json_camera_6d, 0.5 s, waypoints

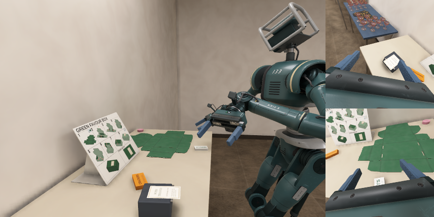R 237 119 1326, -86 51 11, 4 -16 99, 110. L 174 97 672, -66 60 -46, -63 -10 77, 110. Base. Camera 1266, -4 -99 -16
{"right": {"position": [0.237, 0.119, 1.326], "rotation": [-0.517, -0.848, -0.116, 0.035, -0.157, 0.987], "gripper": 0.110}, "left": {"position": [0.174, 0.097, 0.672], "rotation": [-0.417, -0.793, -0.443, -0.630, -0.099, 0.770], "gripper": 0.110}, "base": [0.000, 0.000, 0.000]}

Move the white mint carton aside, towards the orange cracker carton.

{"right": {"position": [0.237, 0.119, 1.326], "rotation": [-0.517, -0.848, -0.116, 0.035, -0.157, 0.987], "gripper": 0.110}, "left": {"position": [0.174, 0.098, 0.672], "rotation": [-0.417, -0.793, -0.443, -0.629, -0.100, 0.771], "gripper": 0.110}, "base": [0.012, -0.085, -0.079]}
